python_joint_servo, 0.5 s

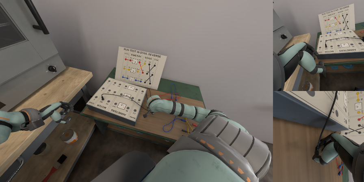R joints -1 58 -18 130 58 -111 86, 315 -371 25, -34 -22 -91, 92 -27 -28, 2, tips 14 27 90, 16 47 92, 5 37 55. L joints 46 41 -29 126 84 -91 79, 432 45 225, -20 -43 -88, -91 42 0, 11, tips 14 -22 90, 14 -57 92, 6 -36 62. Torso joints 217. Base. Head -36 41. Camera 142 -50 613, 50 -44 -75, -57 -81 9
right.servo_j([-0.016, 1.015, -0.321, 2.262, 1.004, -1.941, 1.497])
right.gripper.move(0.002)
right.move_thumb(0.014, 0.027, 0.090)
right.move_index(0.016, 0.047, 0.092)
right.move_middle(0.005, 0.037, 0.055)
left.servo_j([0.795, 0.717, -0.507, 2.198, 1.471, -1.594, 1.379])
left.gripper.move(0.011)
left.move_thumb(0.014, -0.022, 0.090)
left.move_index(0.014, -0.057, 0.092)
left.move_middle(0.006, -0.036, 0.062)
torso.move(0.217)
base.move(0.000, 0.000, 0.000)
head.move(-0.620, 0.718)

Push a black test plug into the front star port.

right.servo_j([-0.006, 1.029, -0.299, 2.287, 1.057, -1.984, 1.519])
right.gripper.move(0.000)
right.move_thumb(0.016, 0.037, 0.086)
right.move_index(0.017, 0.037, 0.087)
right.move_middle(0.005, 0.037, 0.053)
left.servo_j([0.841, 0.702, -0.521, 2.139, 1.488, -1.596, 1.331])
left.move_index(0.014, -0.056, 0.091)
left.move_middle(0.006, -0.037, 0.063)
head.move(-0.619, 0.718)
